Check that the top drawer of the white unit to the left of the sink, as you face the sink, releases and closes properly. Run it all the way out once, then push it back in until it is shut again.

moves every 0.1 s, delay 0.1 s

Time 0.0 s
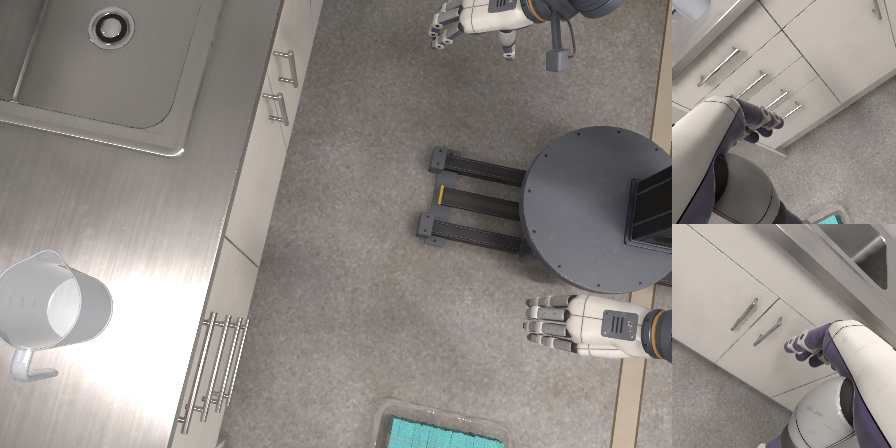C580 R551723361500600500402500520096t515488623i521606624m504606625r487607622l472604602e600687435 L583722257500600500598500480096t515512623i521394624m504394625r487393622l472396602e674682204

hold
B505500500
B517500500
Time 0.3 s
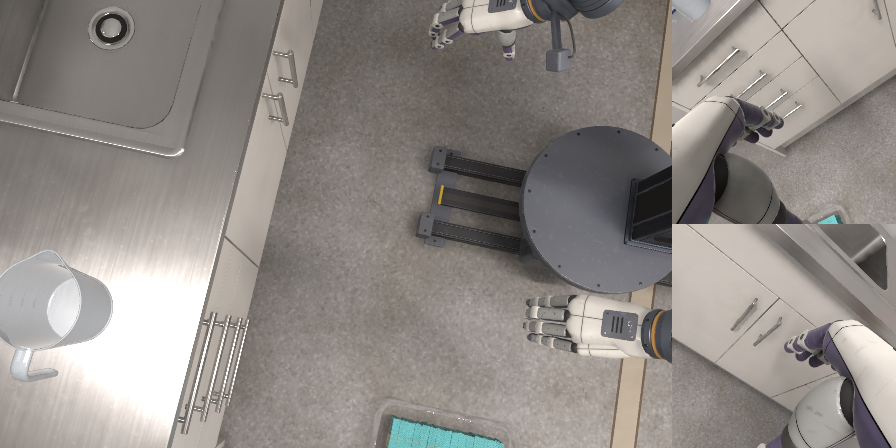C580 R551723361500600500402500520096t515488623i521606624m504606625r487607622l472604602e600687435 L583722257500600500598500480096t515512623i521394624m504394625r487393622l472396602e674682204

B533500500
B546500500
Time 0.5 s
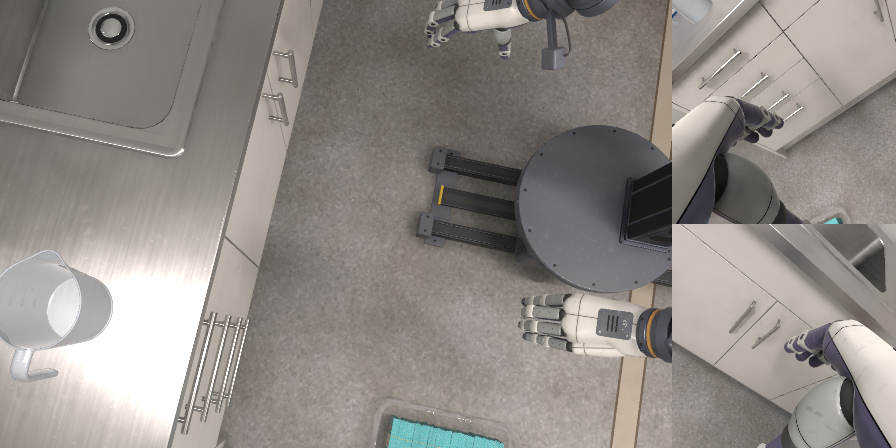C580 R545723362499600500402499520096t515488623i521606624m504606625r487607622l472604602e593687436 L577722259499600500598501480096t515512623i521394624m504394625r487393622l472396602e667682205

B553499500
B553499500
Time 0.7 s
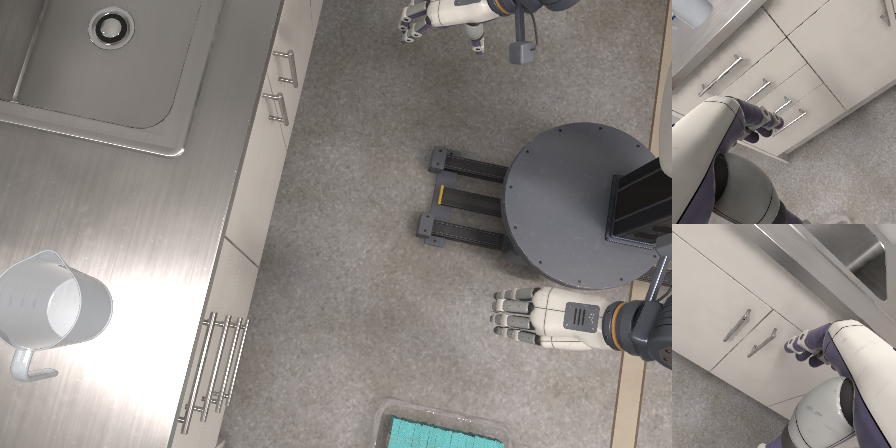C580 R536723364500600500402500520096t515488623i521606624m504606625r487607622l472604602e587687438 L568722260500600500598500480096t515512623i521394624m504394625r487393622l472396602e661682207

B547500500
B536500500
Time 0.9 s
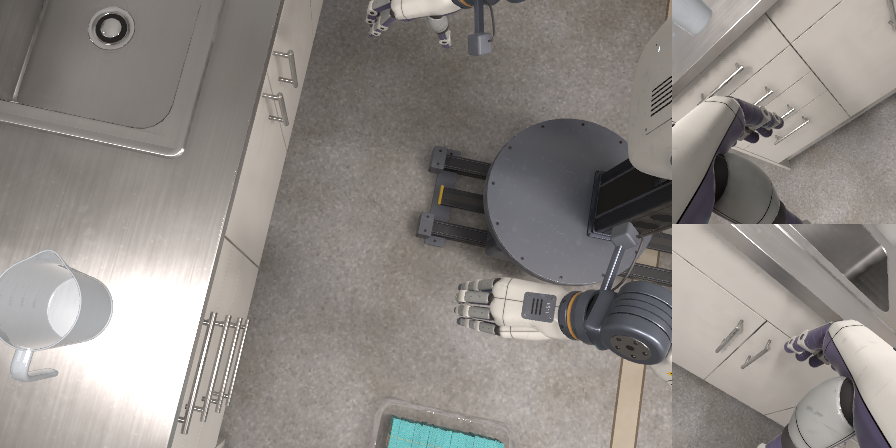C580 R524724367500600500402500520096t515488623i521606624m504606625r487607622l472604602e576687440 L556722263500600500598500480096t515512623i521394624m504394625r487393622l472396602e650682209

B521500500
hold
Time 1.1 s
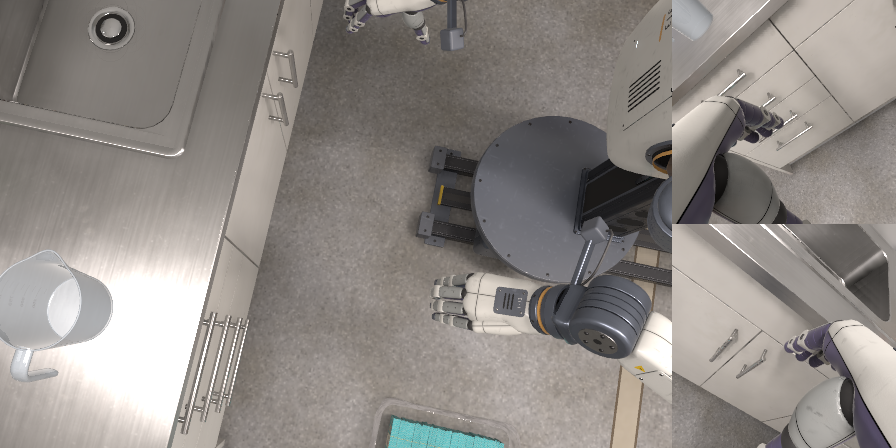C580 R516724368500600500402500520096t515488623i521606624m504606625r487607622l472604602e567687442 L548722265501600500598499480096t515512623i521394624m504394625r487393622l472396602e641682211

hold
hold
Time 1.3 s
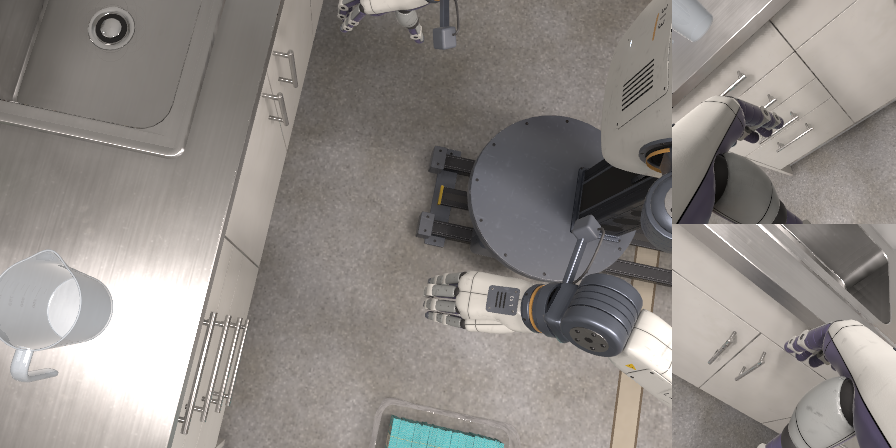C580 R516724368500600500402500520096t515488623i521606624m504606625r487607622l472604602e565687442 L548722265500600500598500480096t515512623i521394624m504394625r487393622l472396602e639682211

hold
hold
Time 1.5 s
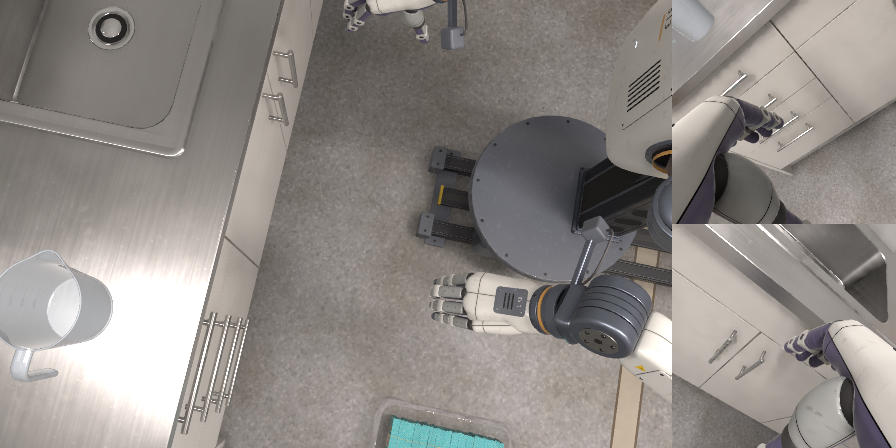C580 R517723368500600500402500520096t515488623i521606624m504606625r487607622l472604602e566687442 L549722264500600500598500480096t515512623i521394624m504394625r487393622l472396602e640682211

hold
hold
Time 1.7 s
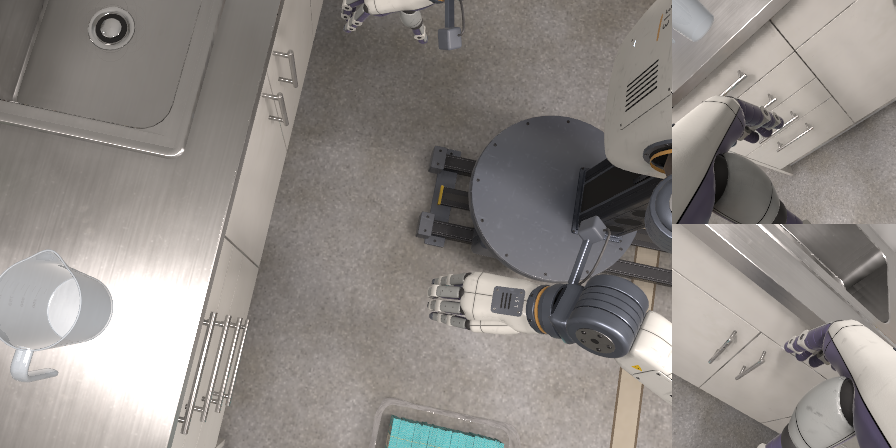C580 R517723368500600500402500520096t515488623i521606624m504606625r487607622l472604602e566687442 L549722265500600500598500480096t515512623i521394624m504394625r487393622l472396602e640682211

hold
hold
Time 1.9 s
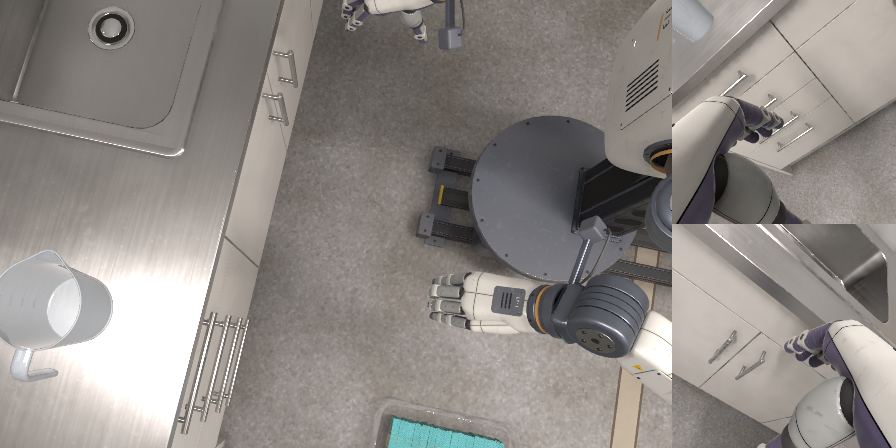C580 R517723368500600500402500520096t515488623i521606624m504606625r487607622l472604602e566687442 L549722265500600500598500480096t515512623i521394624m504394625r487393622l472396602e640682211

hold
Le498506498
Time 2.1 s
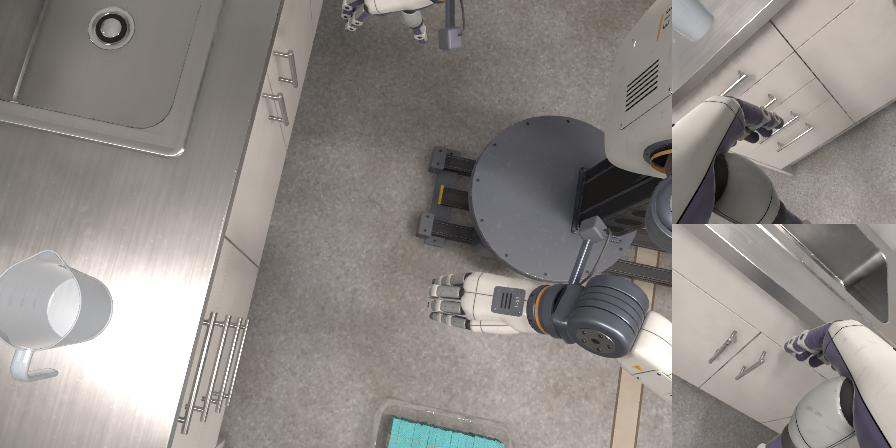C580 R517723368500600500402500520096t515488623i521606624m504606625r487607622l472604602e566687442 L549722265500600500598500480096t515512623i521394624m504394625r487393622l472396602e640682211

Le493518494
Le490525492
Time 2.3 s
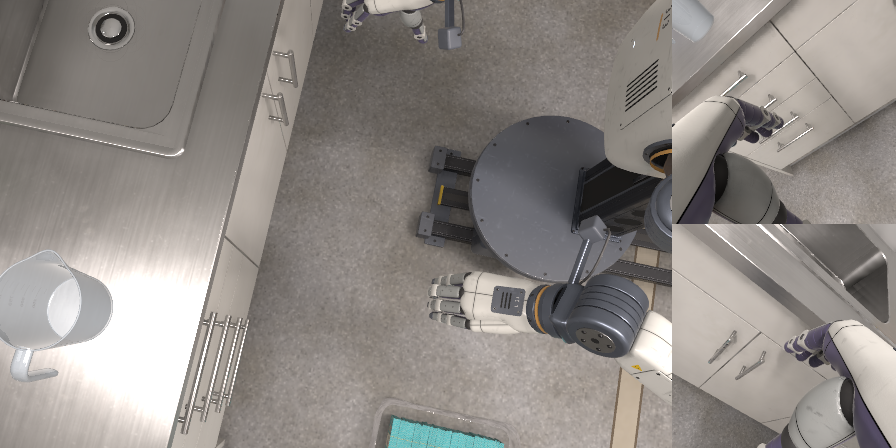C580 R517723368500600500402500520096t515488623i521606624m504606625r487607622l472604602e566687442 L549722265500600500598500480096t515512623i521394624m504394625r487393622l472396602e639683211

Le488525493
Le486525494
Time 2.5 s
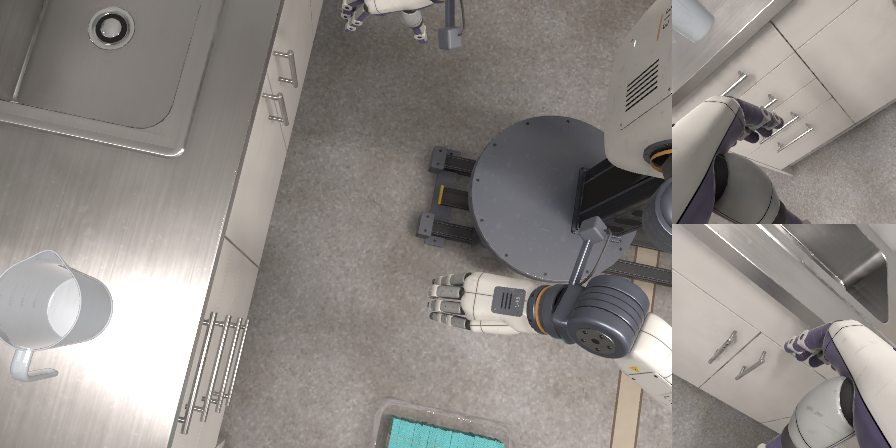C580 R517723368500600500402500520096t515488623i521606624m504606625r487607622l472604602e566687442 L549722264500600500598500480096t515512623i521394624m504394625r487393622l472396602e636691209

Le486524495
Le488522496
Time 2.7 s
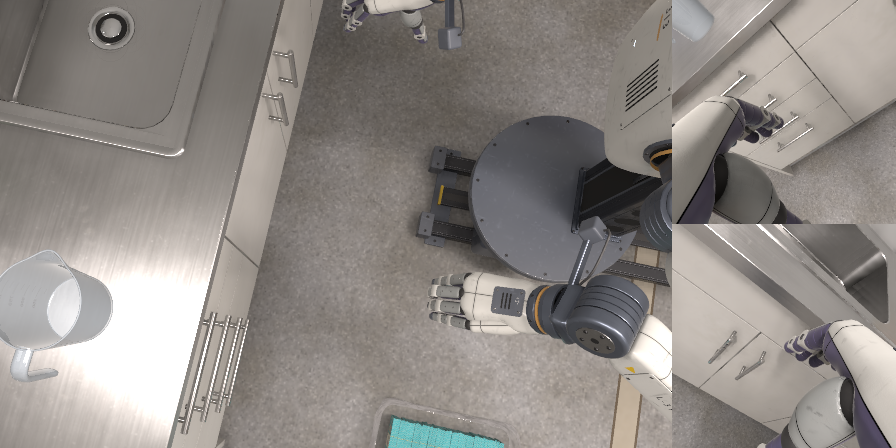C580 R517723368500600500402500520096t515488623i521606624m504606625r487607622l472604602e566687442 L549722265500600500598500480096t515512623i521394624m504394625r487393622l472396602e635694208

Le487521497
Re500500500 Le488520498
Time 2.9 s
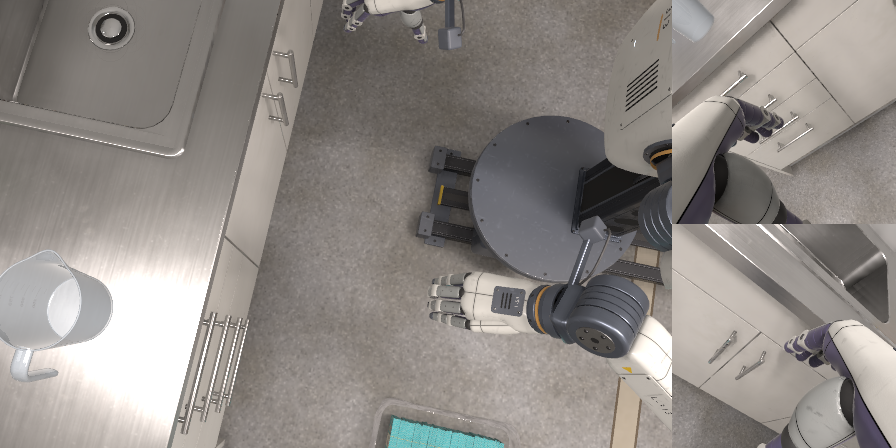C580 R517723368500600500402500520096t515488623i521606624m504606625r487607622l472604602e566687442 L549722265500600500598500480096t515512623i521394624m504394625r487393622l472396602e632698207

Le489519498
Le489517499
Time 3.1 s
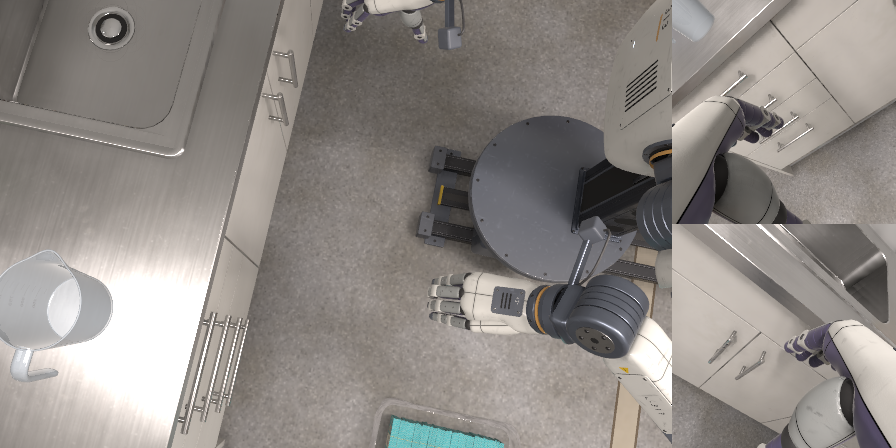C580 R517723368500600500402500520096t515488623i521606624m504606625r487607622l472604602e566688442 L549722265500600500598500480096t515512623i521394624m504394625r487393622l472396602e630703207

Le489517499
Le488516500
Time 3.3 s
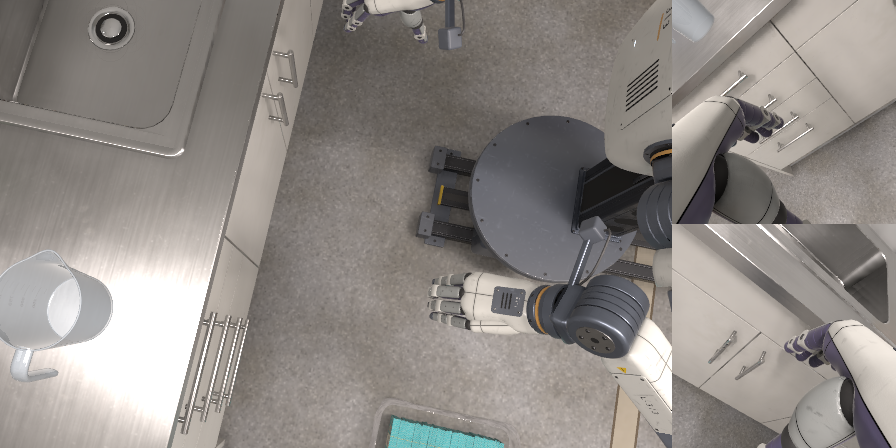C580 R517723368500600500402500520096t515488623i521606624m504606625r487607622l472604602e565687442 L549722265500600500598500480096t515512623i521394624m504394625r487393622l472396602e627707206

Le489516500
Le488515501
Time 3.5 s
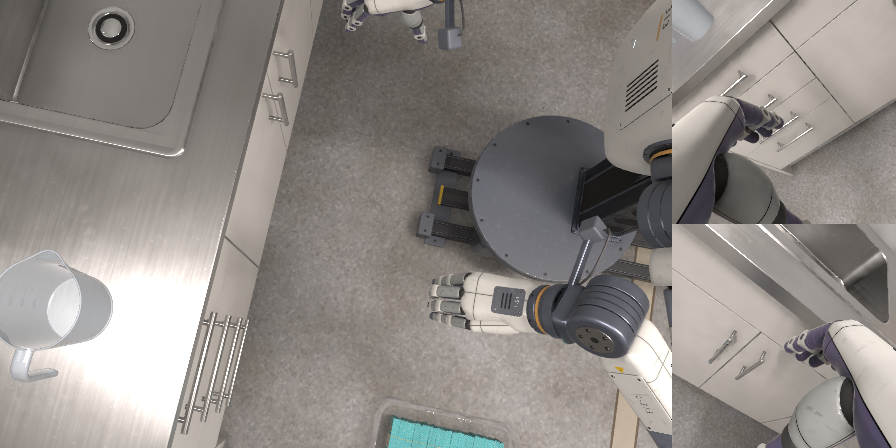C580 R517723368500600500402500520096t515488623i521606624m504606625r487607622l472604602e566687442 L549722265500600500598500480096t515512623i521394624m504394625r487393622l472396602e625710206

Le489514501
Lt500498501i500502501m500502500r500502500l500502501e488513502
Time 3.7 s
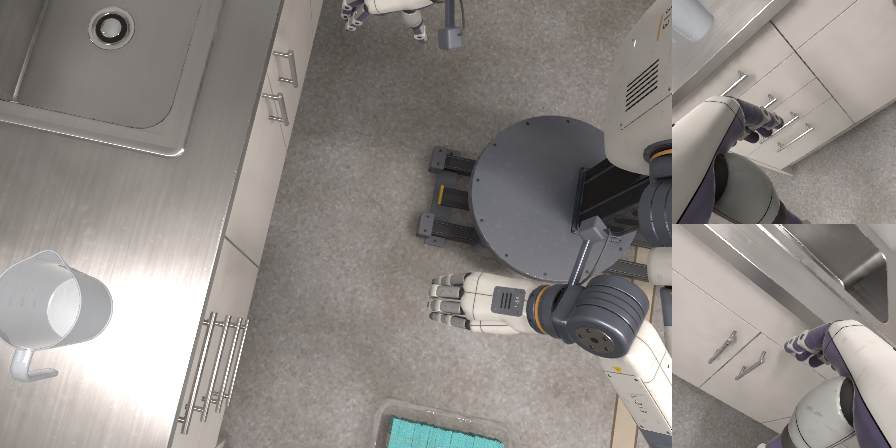C580 R517723368500600500402500520096t515488623i521606624m504606625r487607622l472604602e565687442 L549722265500600500598500480096t515512623i521394624m504394625r487393622l472396602e621715207

L494503496500500502500t500489501i500512501m500512500r500512500l500509505
L485507490501500506500r500512500
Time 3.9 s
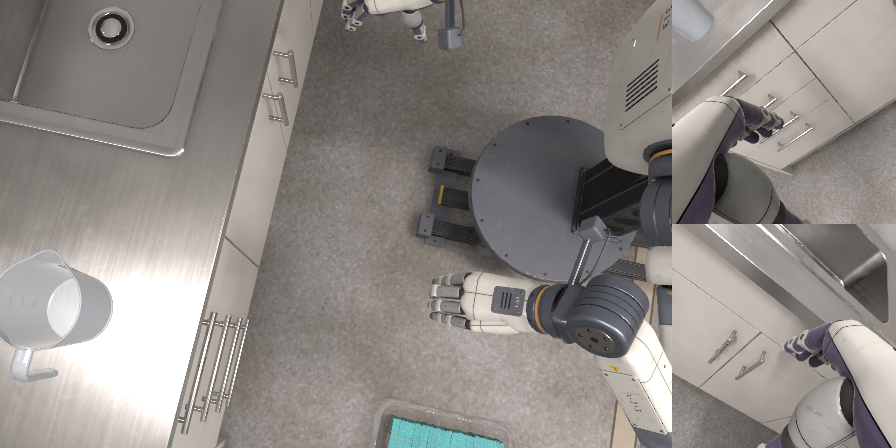C580 R517723368500600500402500520096t515488623i521606624m504606625r487607622l472604602e566687442 L548722265500600500598500480096t515511623i521396625m504395625r487395622l472397603e620717207

L475513484502500510500t500487500i500512500m500512500r500512500l501507503
L465517478503500514500t500488500i500511500m500512500r500512500l501511503
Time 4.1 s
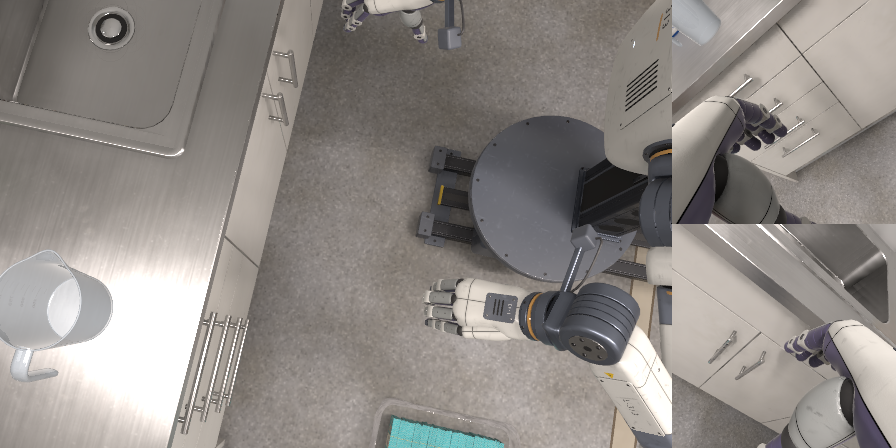C580 R517723368500600500402500520096t515488623i521606624m504606625r487607622l472604602e565687442 L544724262494600501598506480082t515502624i521406625m504405625r488404622l472404607e622718207

L460519475504500517500t500487500i500512500m500512500r500512500l500512502
L458521475504500517500t500493500i500511500m500512500r500512500l499505501e519516506
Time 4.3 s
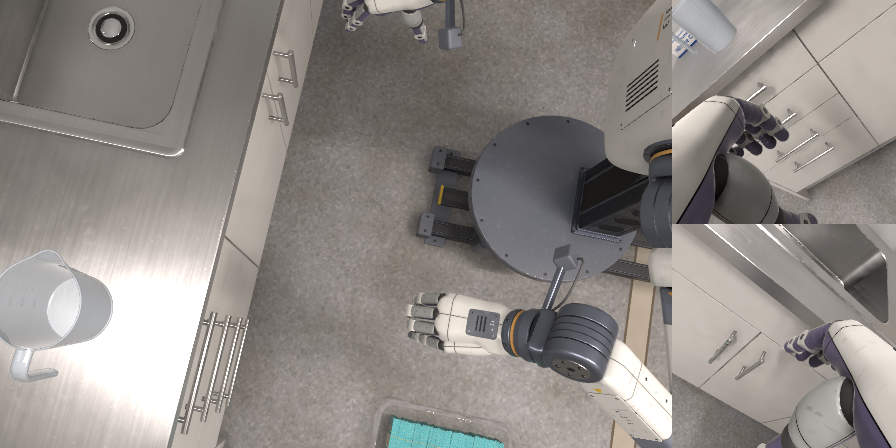C580 R517723368500600500402500520096t515488623i521606624m504606625r487607622l472604602e566687442 L536728257484599504597516480067t515494624i521413626m504412625r488412622l473412610e627721208

L458521475503500518500t500495500i500504500m500505500r500505500e509515507
L457520476503500518500t500496500i500503500m500504500r500504500l500502499e504513505
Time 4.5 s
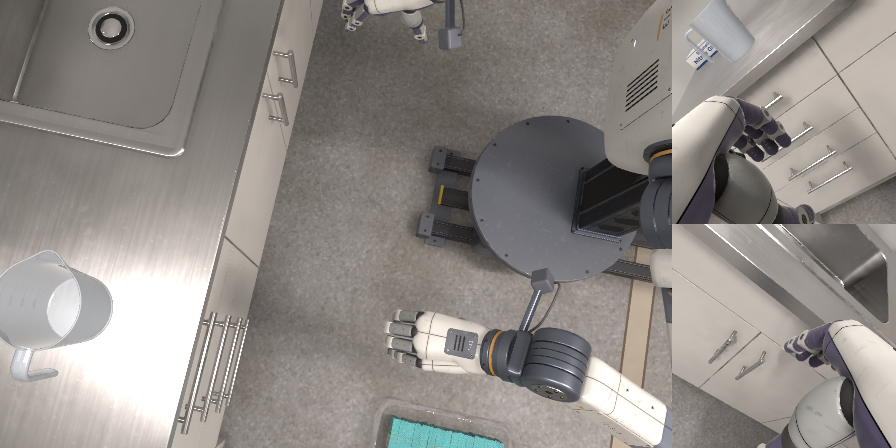C580 R517723368500600500402500520096t515488623i521606624m504606625r487607622l472604602e565687442 L526732252472596506594528480055t515489624i521420625m504419625r488419622l472416610e630724210

L456521477504499518500e500510503
L456521477504499518500t500496500i500503500e493507501
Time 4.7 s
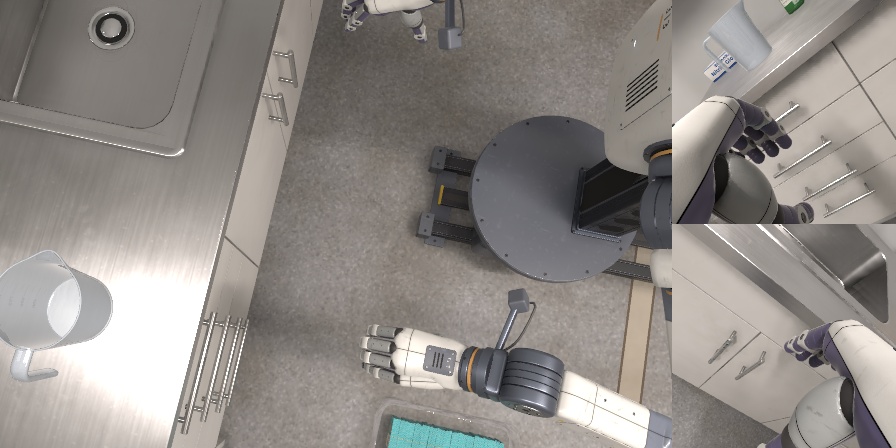C580 R517723368500600500402500520096t515488623i521606624m504606625r487607622l472604602e566687442 L517736247460591509589541481052t515487624i521420626m504420625r488420622l472417609e631727211

L456521478503500518500t500499500i500501500l500501500e487506500
L455520480503500517500t500499500
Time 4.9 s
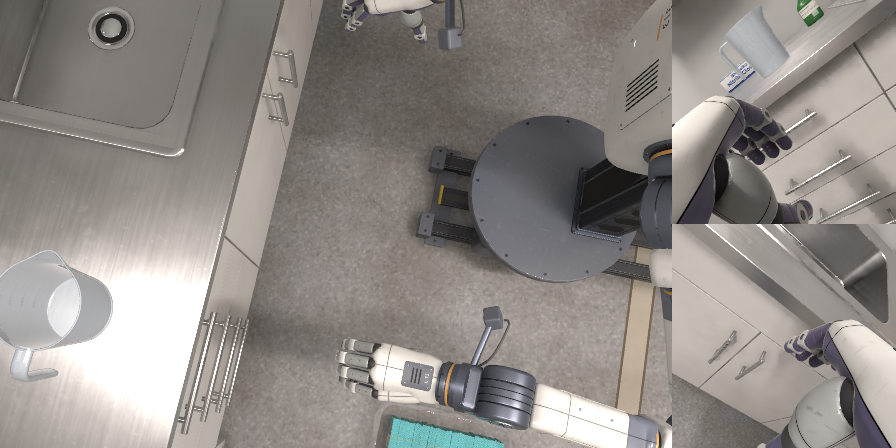C580 R517723368500600500402500520096t515488623i521606624m504606625r487607622l472604602e566687442 L507741242449585511584552483049t515485624i521422626m504421625r488421622l473419609e630728211

L454521482504500517500
L453522483504500518500
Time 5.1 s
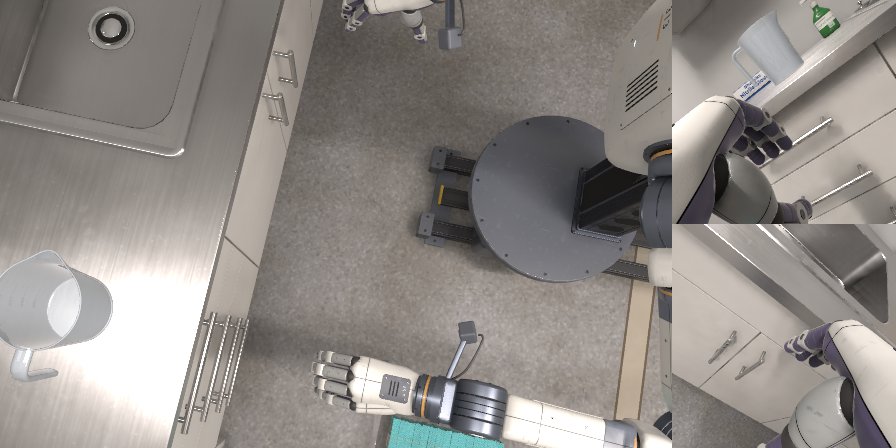C580 R517723368500600500402500520096t515488623i521606624m504606625r487607622l472604602e566687442 L497745238440579513577562484048t515485624i521422626m504421625r488421622l473419609e626728210

L458519486503500516500e459471492
L464515487502499513500e449451493
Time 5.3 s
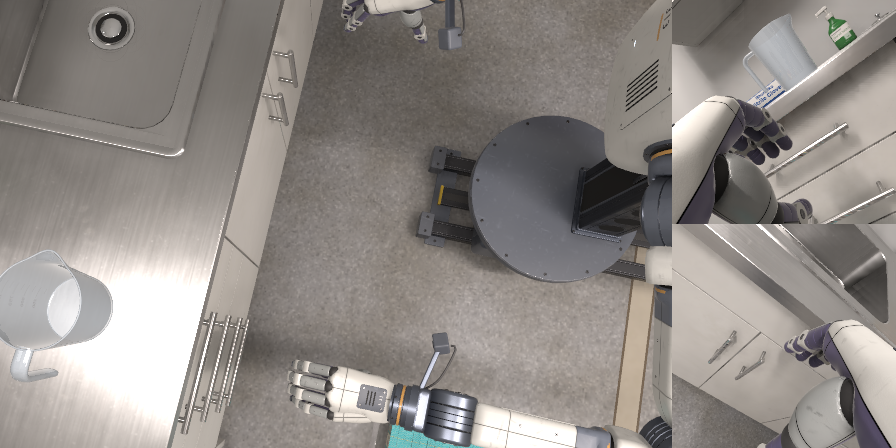C580 R517723368500600500402500520096t515488623i521606624m504606625r487607622l472604602e566687442 L484750235429568516567573486048t515485624i521422626m504421625r488421622l473419609e613720208

L468512488502498512500
L464514491502499513500
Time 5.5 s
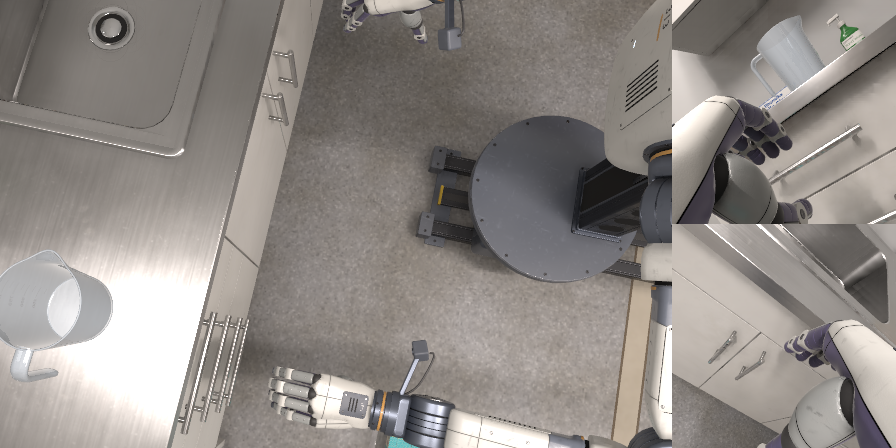C580 R517723368500600500402500520096t515488623i521606624m504606625r487607622l472604602e565687442 L479752233424563516562577487048t515485624i521422626m504421625r488421622l473419609e608714207

L455518495503499514500
Re500501500 L455518500503500514500e421495533
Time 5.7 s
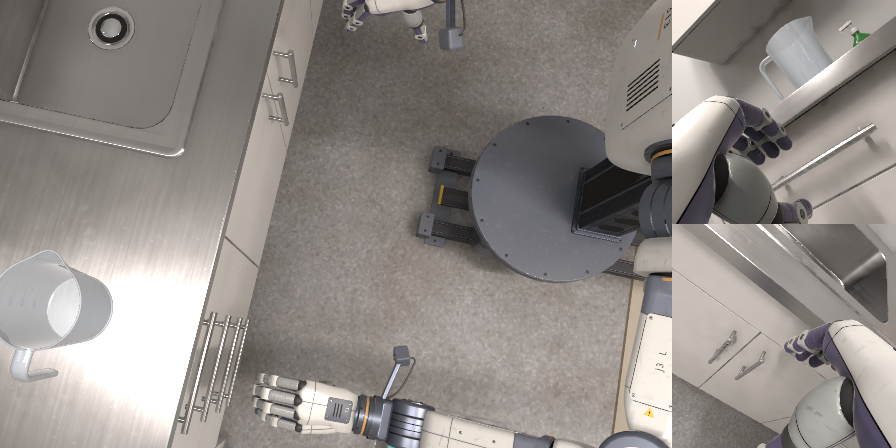C580 R517723368500600500402500520096t515488623i521606624m504606625r487607622l472604602e565687442 L471755231418555517554583489048t515485624i521422626m504421625r488421622l473419609e593704209

Re500501500 L465514504502500512500e446513529
L480507503501499507500e472515517
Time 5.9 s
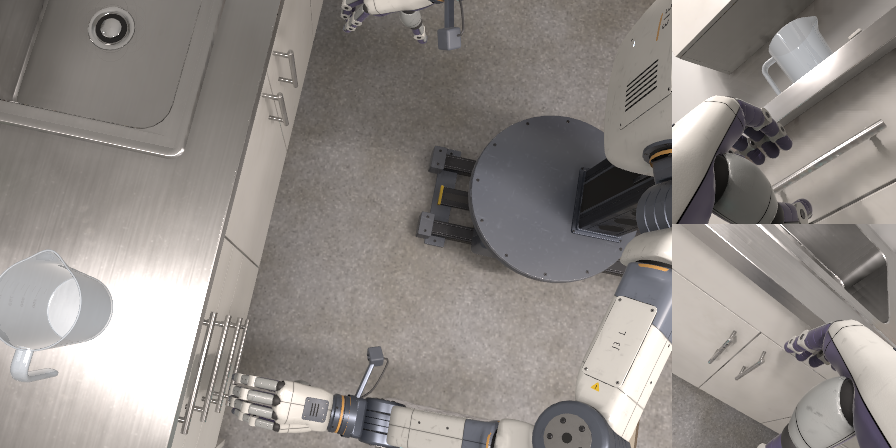C580 R516724368500600500402500520096t515488623i521606624m504606625r487607622l472604602e565688442 L460759231413545519544589490048t515485624i521422626m504421625r488421622l473419609e571704218

L492502502501499503500
hold
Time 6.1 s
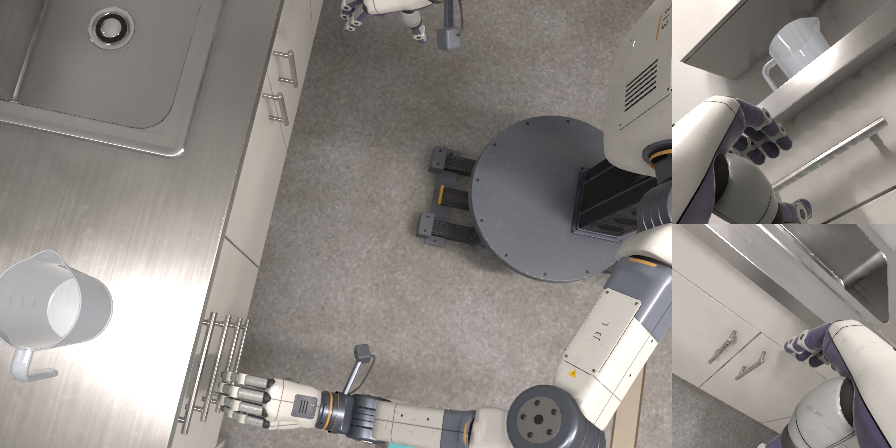C580 R517723368500600500402500520096t515488623i521606624m504606625r487607622l472604602e565687442 L458759232411543519542591491048t515485624i521422626m504421625r488421622l473419609e568705220

hold
L498500500t500499500i500502500m500501500r500501500l500501500
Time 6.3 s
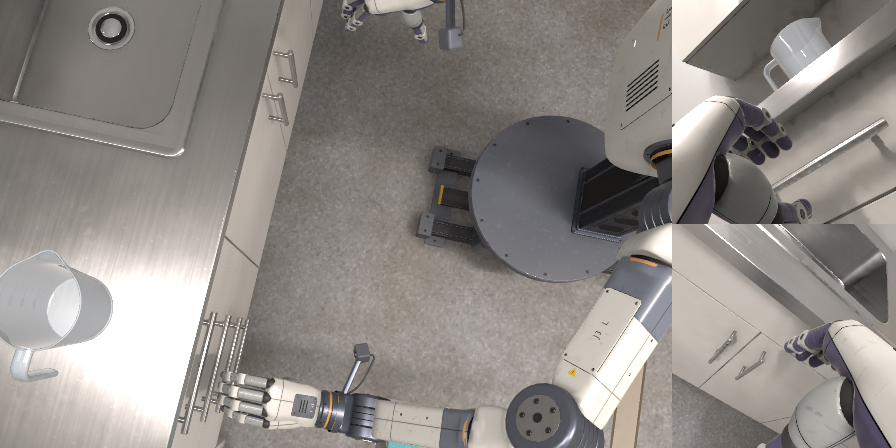C580 R517723368500600500402500520096t515488623i521606624m504606625r487607622l472604602e565687442 L458759232411542519541591492048t515485624i521422626m504421625r488421622l473419609e568706220

L489500503t500495500i500505500m500505500r500505500l500505500
L479501506i500505500e488509510
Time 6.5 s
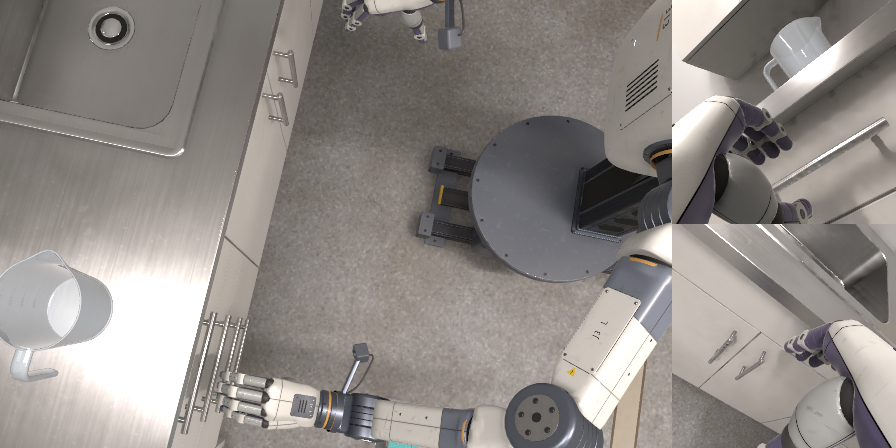C580 R517723368500600500402500520096t515488623i521606624m504606625r487607622l472604602e565687442 L457759232411542518541591492047t515484624i521423626m504422625r488422622l472420609e568706220

L471502508t500496500i500506500m500505500r500505500l500505500e484515514
L469505508t500496500i500506500m500505500r500505500l500505500e482519517
